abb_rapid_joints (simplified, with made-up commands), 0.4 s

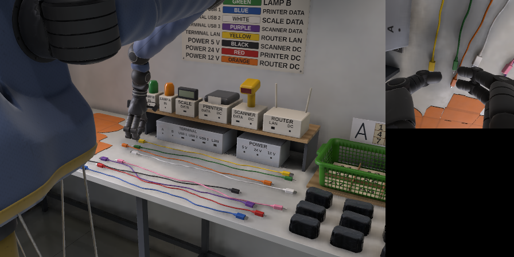R joints 99 6 -127 89 -49 12 -15, 756 104 47, -5 10 -99, -99 -15 3, 29, tips 0 -27 158, 15 24 160, -15 24 160. Torso joints 777. Base. Camera -550 -763 662, 85 39 -35, 42 -91 0
MoveAbsJ [98.6,6.0,-126.8,89.0,-48.5,12.1,-14.6], v10, fine, tool0;
g_MoveTo 29.2;
Set_thumb [0.0,-27.4,158.2];
Set_index [15.2,24.1,160.2];
Set_middle [-15.2,24.5,160.2];
Set_torso [776.8];
Set_base [0.0,0.0,0.0];

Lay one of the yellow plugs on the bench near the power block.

MoveAbsJ [97.6,5.4,-127.5,85.4,-48.2,13.4,-16.7], v60, fine, tool0;
g_MoveTo 26.7;
Set_thumb [0.0,-25.7,158.5];
Set_index [15.2,24.7,160.0];
Set_middle [-15.2,23.5,160.2];
